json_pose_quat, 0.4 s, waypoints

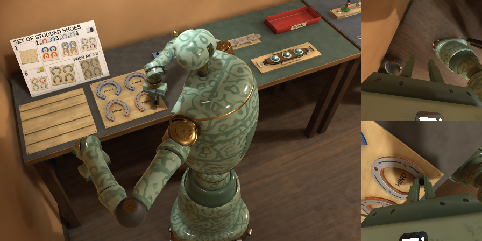R 353 -128 37, 1 0 -100, -100 -7 -1, 14. L 343 400 126, 0 0 -100, -38 -93 1, 35. Base. Camera -225 915 1303, 25 -59 -77, -92 -38 -1
{"right": {"position": [0.353, -0.128, 0.037], "rotation": [0.002, -0.732, 0.682, -0.003], "gripper": 0.014}, "left": {"position": [0.343, 0.400, 0.126], "rotation": [0.002, 0.981, -0.194, -0.001], "gripper": 0.035}, "base": [0.000, 0.000, 0.000]}

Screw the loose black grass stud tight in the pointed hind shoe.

{"right": {"position": [0.354, -0.127, 0.037], "rotation": [0.002, -0.727, 0.686, -0.003], "gripper": 0.024}}
